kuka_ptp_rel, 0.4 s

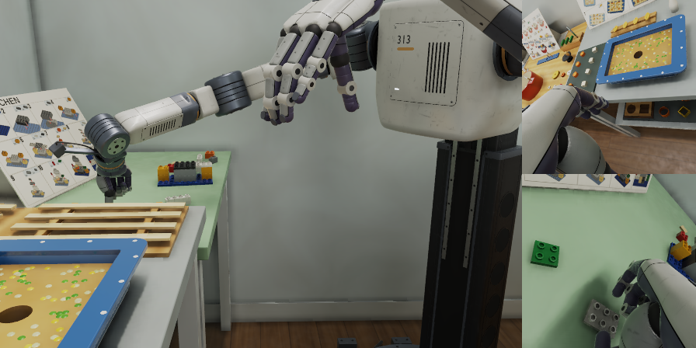R joints 67 34 -72 45 41 -98 119, 634 -471 781, 0 0 -100, -33 -94 0, 28, tips 16 17 107, 16 77 108, 6 43 74, -10 40 66, -21 39 59. L joints 75 38 -45 104 53 -103 45, 592 199 1086, 0 0 -100, -100 0 0, 96, tips 15 12 123, 21 -106 124, 4 -106 125, -13 -107 122, -28 -104 102. Torso joints 648. Base. Camera 941 592 1150, -55 -79 -26, -82 58 -1

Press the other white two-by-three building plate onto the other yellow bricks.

R: PTP_REL {A1 -0.54, A2 -0.39, A3 0.03, A4 -0.91, A5 -0.17, A6 0.90, A7 0.01}
R: GRIP(28.0)
L: PTP_REL {A1 0.03, A2 -0.03, A3 -0.01, A4 0.03, A5 -0.01, A6 -0.05, A7 0.04}
